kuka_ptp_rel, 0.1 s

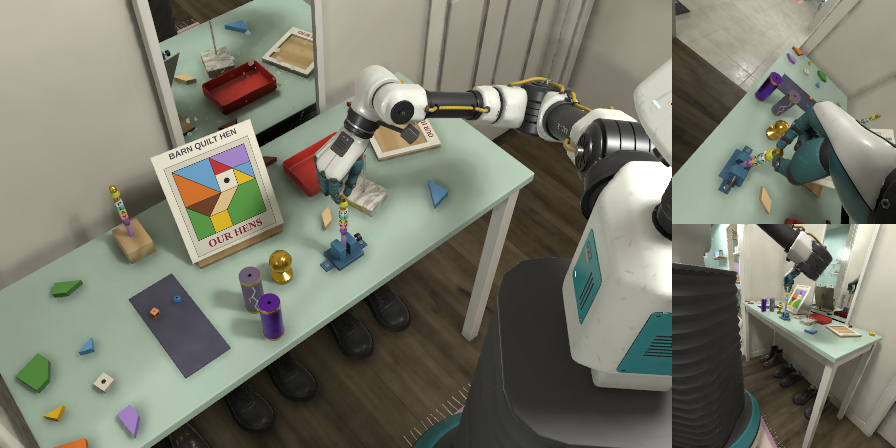R joints 5 58 116 77 -73 -23, 432 -329 1001, 0 0 -100, 69 73 0, 2, tips 14 34 124, 17 58 126, 6 44 72, -10 41 64, -22 40 57. Torso joints 406. Base. Camera 353 547 2019, 7 -62 -78, -100 -8 -2

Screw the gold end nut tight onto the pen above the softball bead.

GRIP(2.3)
SET_thumb({thumb_x -0.9, thumb_y -6.2, thumb_z 1.3})
SET_index({index_x -1.0, index_y 6.0, index_z 1.3})
